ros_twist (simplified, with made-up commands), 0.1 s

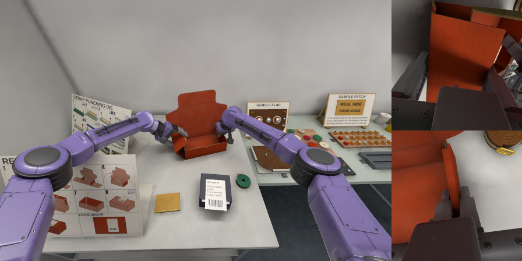R 731 -161 50, 40 10 -91, 25 -97 1, 13. L 669 60 80, 18 -66 -73, 18 -71 68, 77. Base. Head -2 42. Camera 131 -3 629, 74 -3 -67, -4 -100 0

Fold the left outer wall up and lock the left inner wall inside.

right_twist: {linear: {x: 0.000, y: 0.000, z: 0.000}, angular: {x: 0.00, y: 0.00, z: 0.00}}
right_gripper: {position: 0.007}
left_twist: {linear: {x: 0.005, y: -0.027, z: -0.032}, angular: {x: 0.70, y: 0.13, z: 0.09}}
left_gripper: {position: 0.058}
cmd_vel: {linear: {x: 0.000, y: 0.000}, angular: {z: 0.00}}
head: {pan: 0.00, tilt: 0.00}
